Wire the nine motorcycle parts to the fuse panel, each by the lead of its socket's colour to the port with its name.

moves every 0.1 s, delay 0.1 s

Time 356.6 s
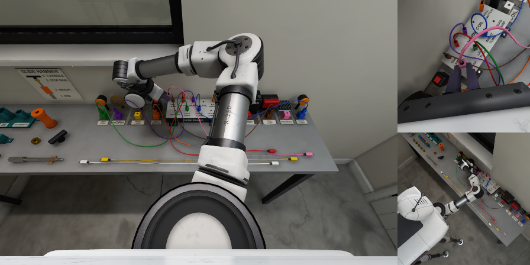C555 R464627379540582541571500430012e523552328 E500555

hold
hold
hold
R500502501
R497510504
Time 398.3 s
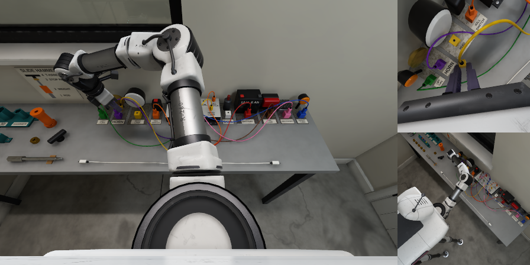C555 R415630366519595523576500435012e488548330 E500555

R513525527516486490500e499518506
R509533519510491494500e499521506
R506533512505495497500
R504526508503497498500
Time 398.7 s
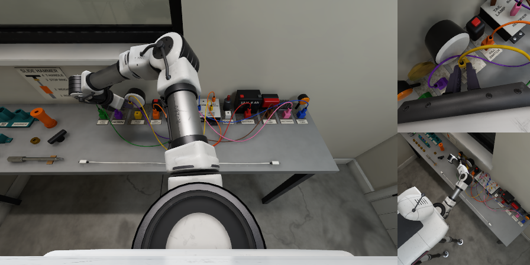C555 R420640377526584548588500452012e486554331 E500555

R503515504502498499500
R500506501
hold
hold
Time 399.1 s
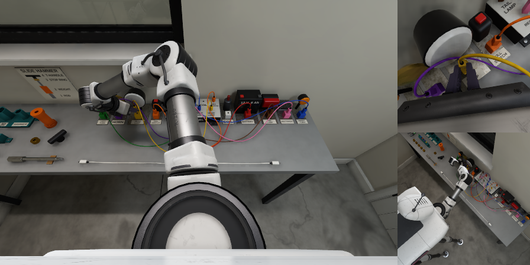C555 R421647380526582551589500455012e485558332 E500555

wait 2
R501504499
R501508499
R500510499
R499509500
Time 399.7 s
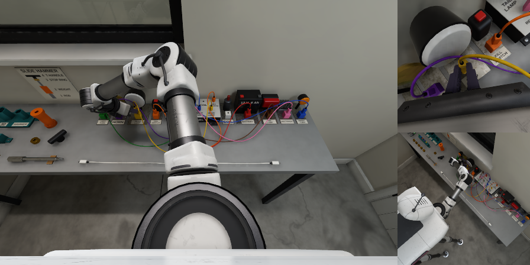C555 R421649379526582551589500455012e485559332 E500555

R500506500
hold
hold
hold
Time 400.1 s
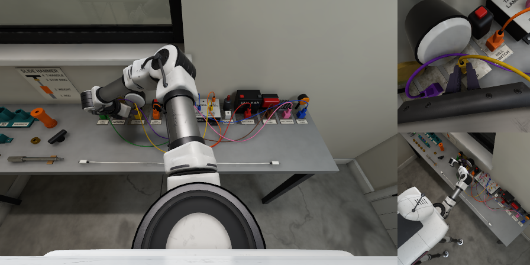C555 R421651379526581552589500455012e484560332 E500555

R501509500
R501515501
R501516501
hold
R501508501
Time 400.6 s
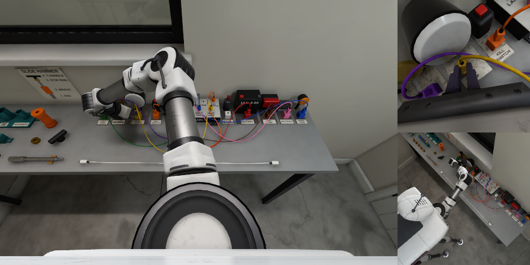C555 R421652380527581553589500455012e483561333 E500555

R501503501
R501500500
R501498500
hold
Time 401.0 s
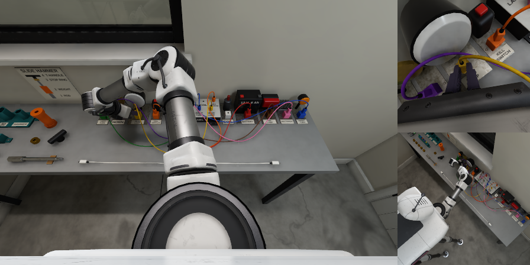C555 R421652379526582552589500455012e484561332 E500555

hold
R500498500500500500511
hold
hold
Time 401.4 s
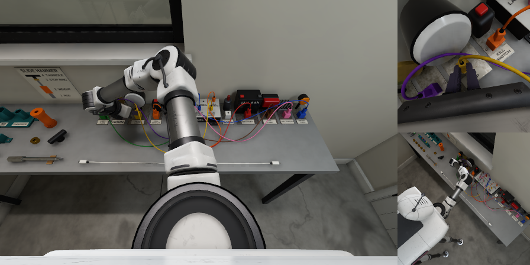C555 R421652379526582551589500455014e484560332 E500555

hold
R498491496
R495477489
R491463481499501501500
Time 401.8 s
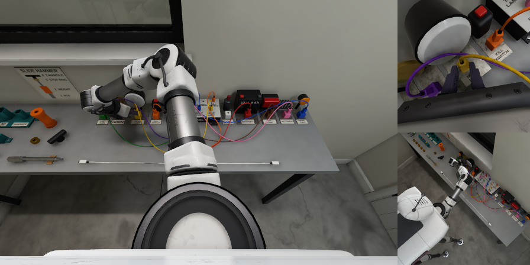C555 R420649378526582551589500455023e484559332 E500555

R488456475497503502500
R486461467491508505500
R484475459482514510500
R484488456478517515500
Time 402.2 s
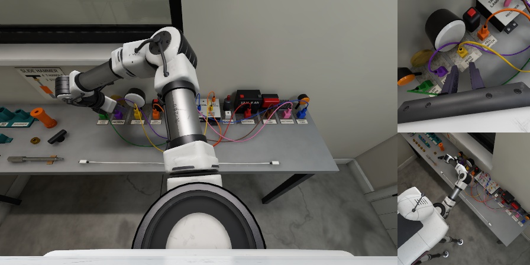C555 R415633366524588541585501448023e485550330 E500555

R485498458477519518500
R486502459478519520500
R486504460479519521500
R486504460481519523500
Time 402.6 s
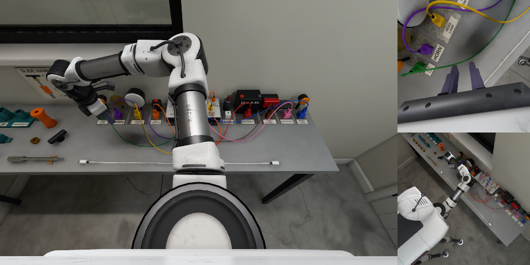C555 R409631348506600507568501427023e492553332 E500555

R486504460482520524500
R486505461484520526500
R485507463486519527500
R483511466488519527500
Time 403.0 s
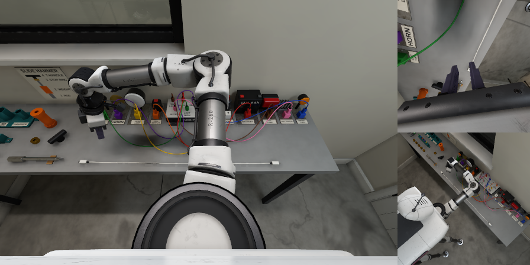C555 R403632331469594486544501410023e508563334 E500555

R482515469490520528500
R480522475493520527500
R478530482495518525500
R478533489496515521500
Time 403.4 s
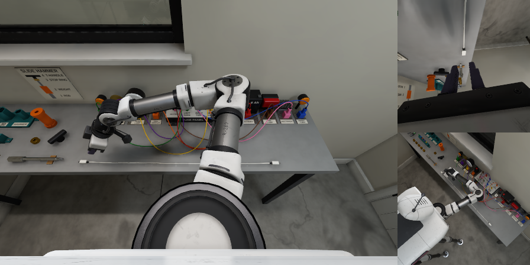C555 R395640319433573490516501401023e523578332 E500555

R480531495498512516500
R486523498499508511500
R494511499
R499503500
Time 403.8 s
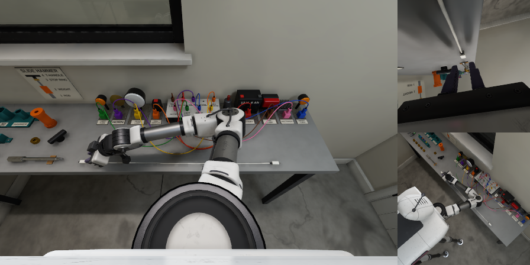C555 R387650317418557499501499400023e526605326 E500555

hold
R500501500
hold
R498501500
R488504500
R478508500
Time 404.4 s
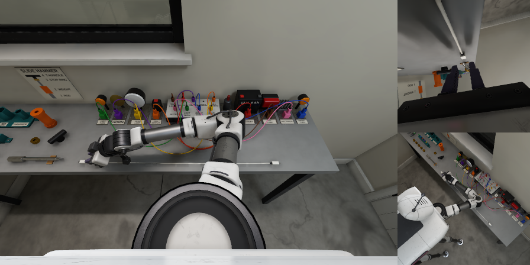C555 R387651317418557499501500400023e525607325 E500555

R476511500
R479513500
R485513500
R491512500501500500476
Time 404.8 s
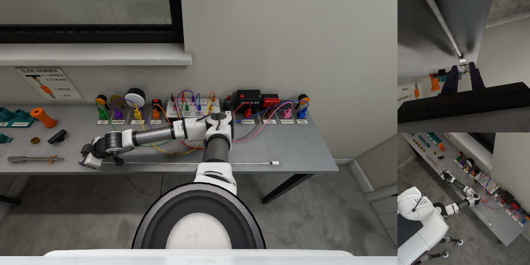C555 R378655317418557499501500400023e516611326 E500555

R496508500
hold
hold
R501498501
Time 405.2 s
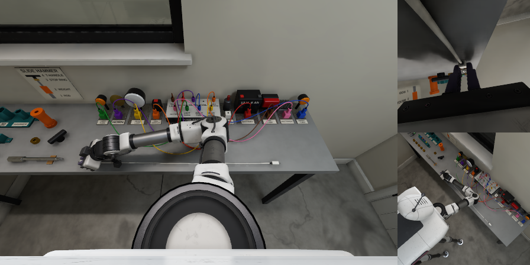C555 R375659317418557499501500400013e513614325 E500555

R505486504500499496500
R509472507500496491500
R513459509500494487500
R518453511501493484500
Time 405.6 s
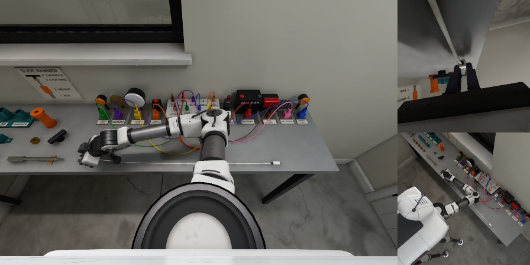C555 R377653318422562498503500400012e513604329 E500555

R528455517502492481500
R538461524502491479500
R548472530502490480500
R554483533503489481500
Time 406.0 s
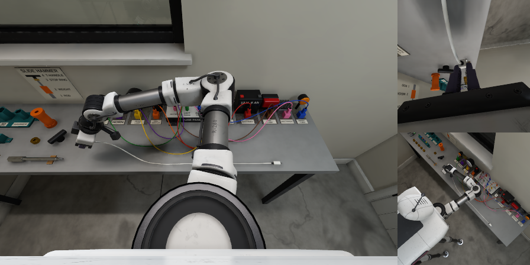C555 R389635326442581492515501401012e514575334 E500555

R557493535504489482500
R558497536505490482500
R559499537505490482500
R560499538506490483500
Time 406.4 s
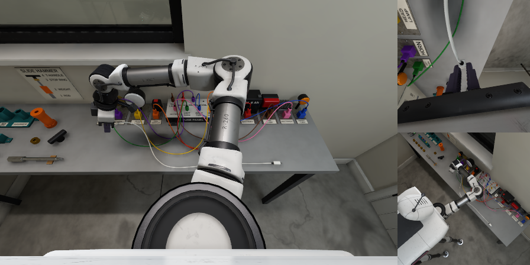C555 R412630340466593490530501405012e521564331 E500555

R560499538507490483500
R561499538507491483500
R560499537508491484500
R560499537508490484500
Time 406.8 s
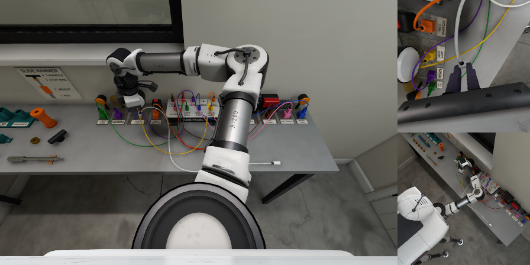C555 R437629356491599496544500410012e528557328 E500555

R560499537509490484500
R560498536510490485500
R560498535510490485500
R560498534511490485500
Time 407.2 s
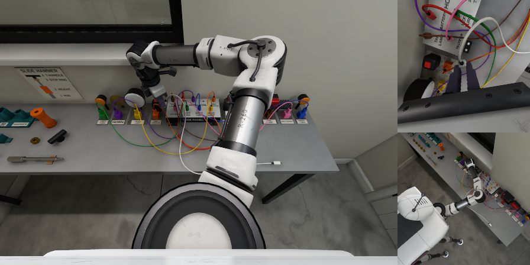C555 R463628372512599509557500418012e534551324 E500555

R560499532512490486500e521494487
R560501529512490486500e527505487
R556511527511490487500e525510489
R547522526511491489500
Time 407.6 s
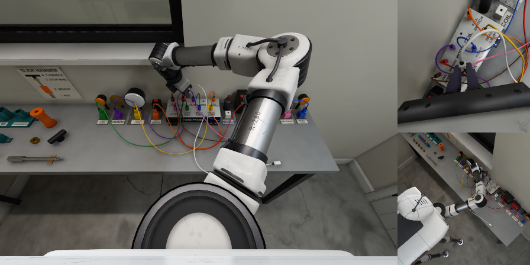C555 R488628385529591528569500427012e543549319 E500555

R530530524508493493500
R515533521505495496500
R507530518503497497500
R504524513503498498500
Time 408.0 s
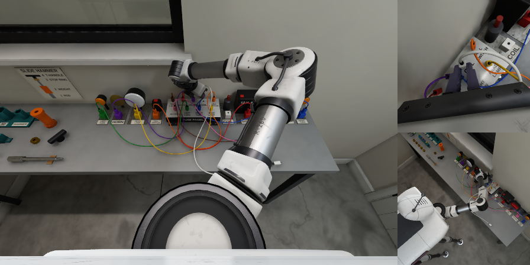C555 R503639396536583542576500435012e547555318 E500555

R502513507
hold
hold
hold
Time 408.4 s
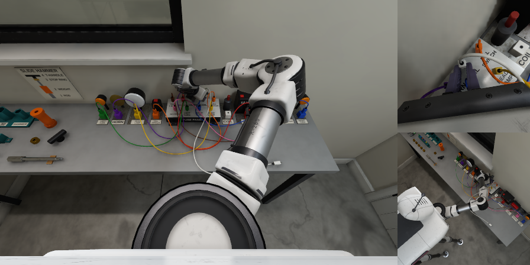C555 R504646399537582545577500437012e546559320 E500555

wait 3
R499499499
hold
R500500500
hold
R500501500
R500505500
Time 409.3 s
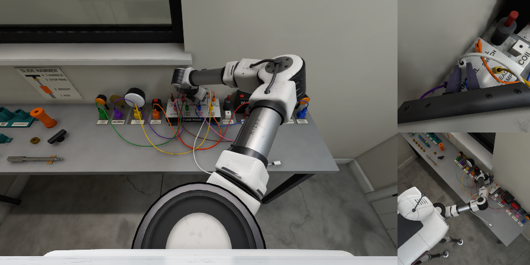C555 R504646399537582545577500437012e546559320 E500555

R500509500
R500511500
R500510500
hold
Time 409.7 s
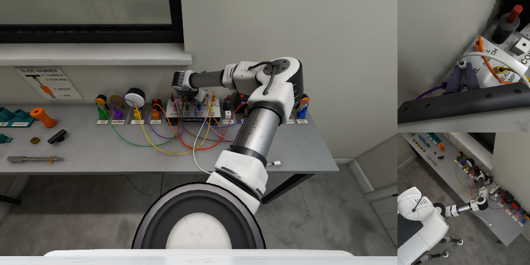C555 R504648399537581545577500436012e545561321 E500555

R500506500
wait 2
R499505499
R499504498
hold
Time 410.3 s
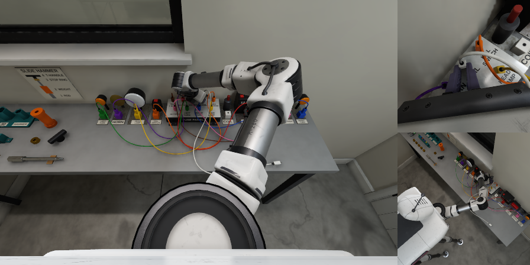C555 R503649399537581545577500436012e545561321 E500555

R501504499
R501504500
R501505501
R499505501
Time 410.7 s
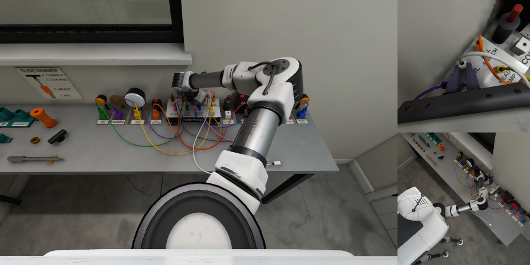C555 R504649399537581545577500437012e545561321 E500555

R498505501
R498505500
R499505499
R500506499
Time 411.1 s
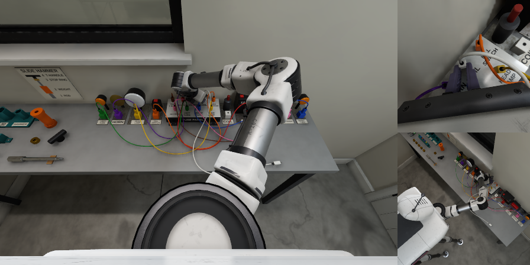C555 R503649399538581545577500436012e545561322 E500555

R500507500
R500507500
hold
hold
R501511501
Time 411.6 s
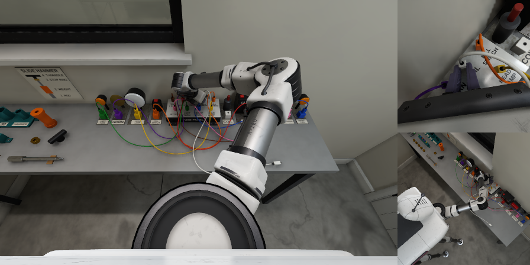C555 R503649399537581545577500436012e545561322 E500555

R501516501
R502517501
R502517502
R501513501
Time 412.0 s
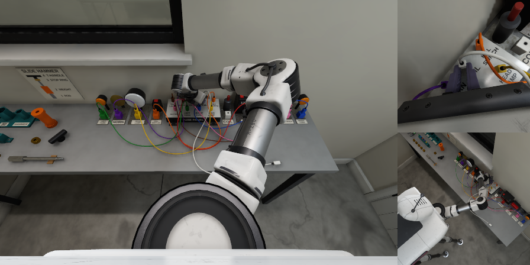C555 R503650400538580546577500436012e544562323 E500555

R501508501
R501505501
R501503500
hold
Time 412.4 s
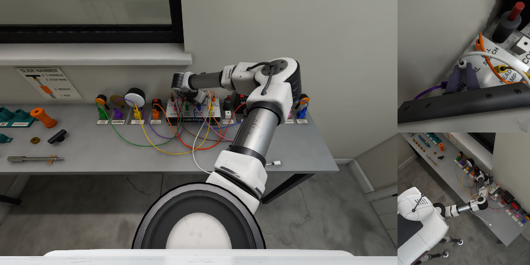C555 R503649399537581545577500437012e545561322 E500555

hold
R501512501
R502520502
R502524502
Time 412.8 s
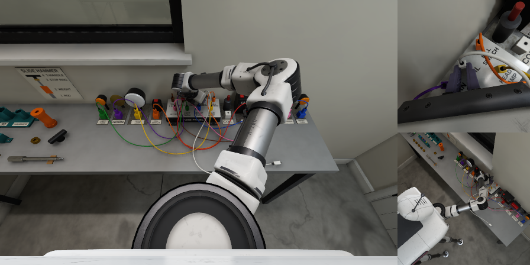C555 R503650400537581546577500436012e545562322 E500555

hold
R502515501
R501509501
R501504501
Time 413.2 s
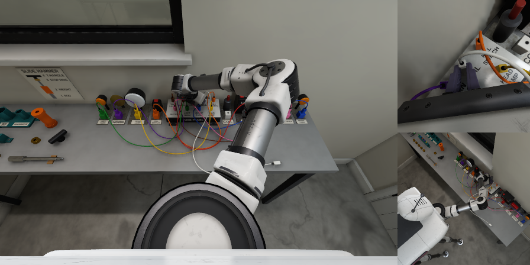C555 R503651400538580546577500436012e544562323 E500555

R501500500
hold
hold
R500499500500500500511
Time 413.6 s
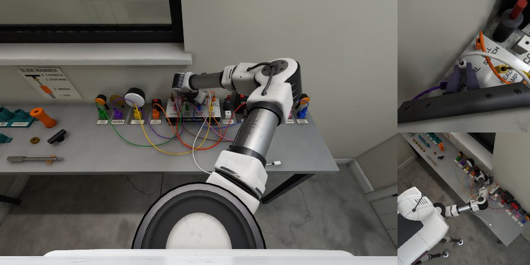C555 R503650399536582545577500437012e545561321 E500555

hold
hold
hold
R500500500
hold
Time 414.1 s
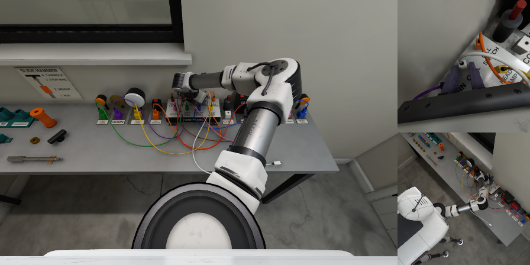C555 R503650399537582545577500437023e545561321 E500555

R499498499
R495485494
R491471488500501501500
R489460481499504501500
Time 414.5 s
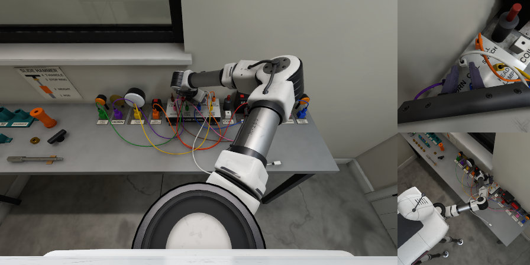C555 R502646397536582545577500437023e545559321 E500555

R491456476498510502500
R500463473496522505500
R509474471494533508500
R515484473494538510500
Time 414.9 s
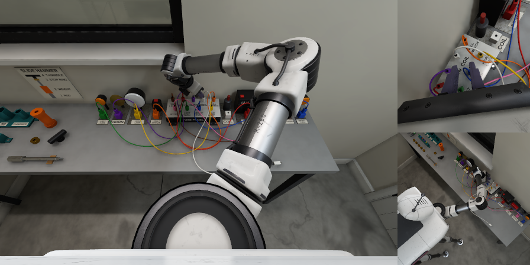C555 R501629387541585533561501421023e546549318 E500555

R518491475495539510500
R520495476496539511500
R520495477498539512500
R521495478500539512500e525507483
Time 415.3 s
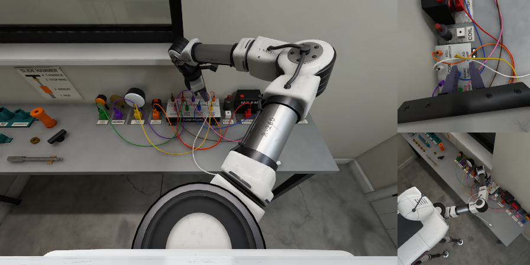C555 R508625376537593504508501400023e550549314 E500555

R521495478501539511500
R522496478503539511500
R522497478505538511500
R523498477507538510500
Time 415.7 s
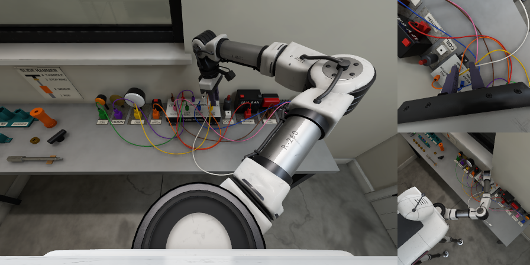C555 R517623367518598491452501412023e561550305 E500555

R523498477508538509500
R523499477510538508500
R524501477511538507500
R525503478513538506500
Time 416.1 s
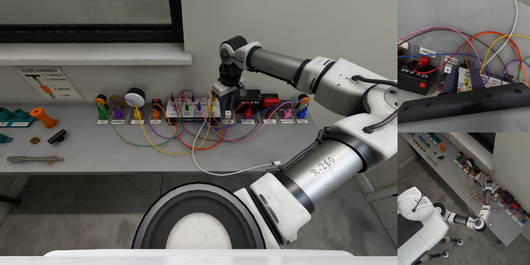C555 R527622357502600499412501452023e575550287 E500555

R525504479514537504500
R525505481515537502500
R526506482516537500500e510498454
R527509483516537498500e511512460
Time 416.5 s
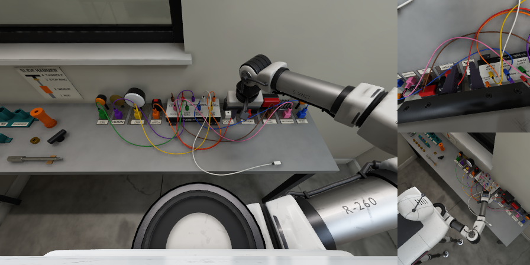C555 R538624349502598520400501506023e583547264 E500555

R527511484516536496500e508514470
R526512484516536493500e504508481
R526513483515536490500
R527516481514536488500
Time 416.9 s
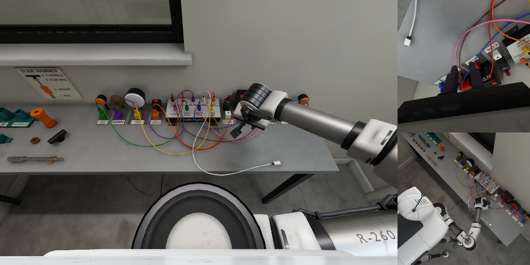C555 R549629342524590536417500556023e586551250 E500555

R528520478513536486500
R528524470512535484500
R528527463510532483500e500519526
R524529463507526484500e500521525
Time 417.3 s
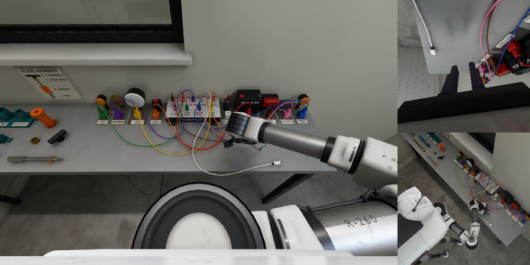C555 R561638330559575530455500589023e587557255 E500555

R521529467504520486500
R517527473502515488500
R514522479501511490500
R508513488501507494500
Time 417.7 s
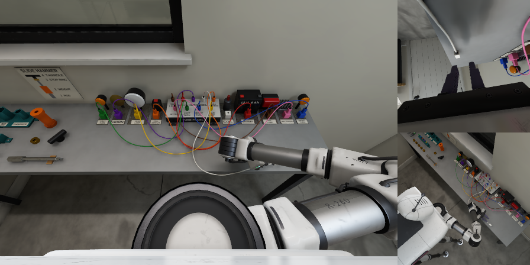C555 R569650318579560515481500598023e587568263 E500555

hold
hold
hold
R512503502
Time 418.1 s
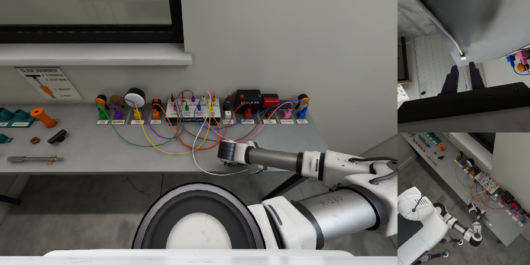C555 R571652316581557512485500599023e587572264 E500555

R523507503500501500500
R525510503
R521512503500501501500
R514513502
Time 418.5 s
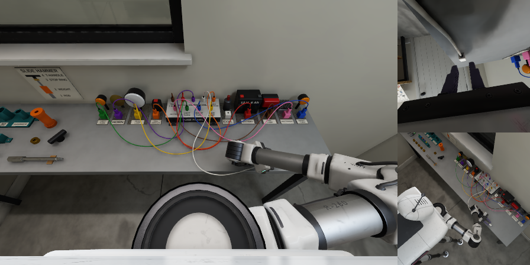C555 R579655317581557511486500599023e588571261 E500555

R508512501500500500476
R504507500
hold
R500500500
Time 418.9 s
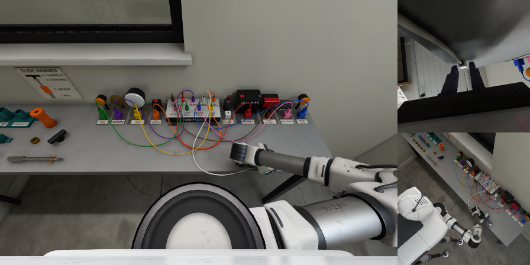C555 R582659317581557511487500599023e588572260 E500555

hold
hold
R499498501500501501500
R497487505499503505500
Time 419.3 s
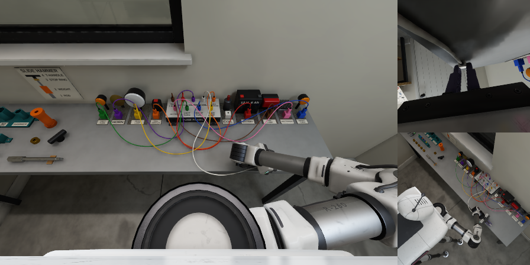C555 R582659317581557511487500599012e588572260 E500555

R494473509499505509500
R491461513499506513500
R488456517499508516500
R485457523500512520500
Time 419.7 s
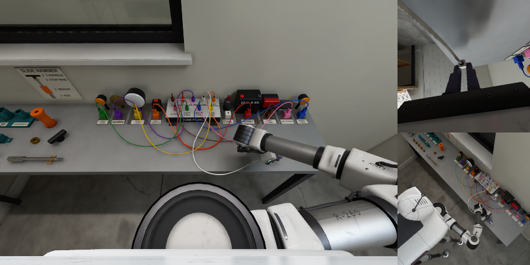C555 R579646322572569504495500600012e588566257 E500555

R480463529501515524500
R477473533503516525500
R475483535504517525500
R474491536505517525500
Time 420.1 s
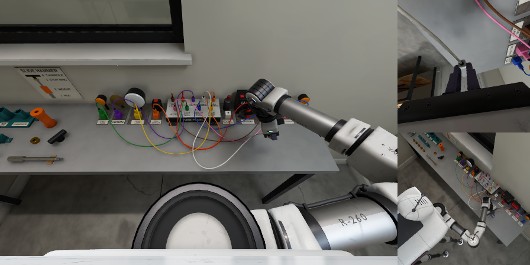C555 R570632334544589493517499599012e588564259 E500555

R474495536507518525500
R474497536509518524500
R473498536511518523500
R473498537512517522500
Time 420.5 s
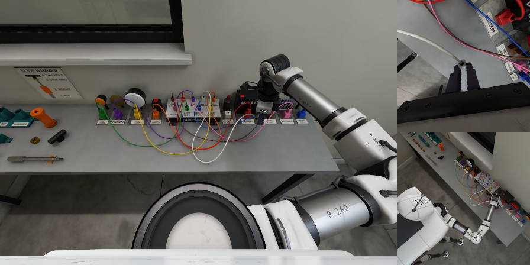C555 R559630350508600496542500591012e587573266 E500555

R473498537514517521500
R473500537515518520500
R473502537516518519500
R473509537517518518500
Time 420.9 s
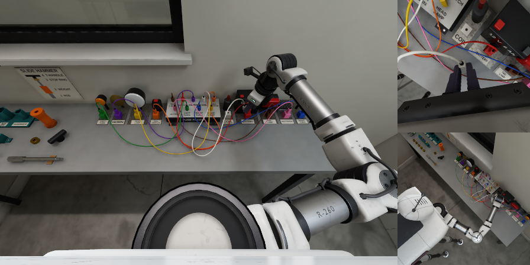C555 R547629366479596518565500576012e586585269 E500555

R474518535517517515500
R480528527514512511500
R487534517509507506500
R492533510505505503500
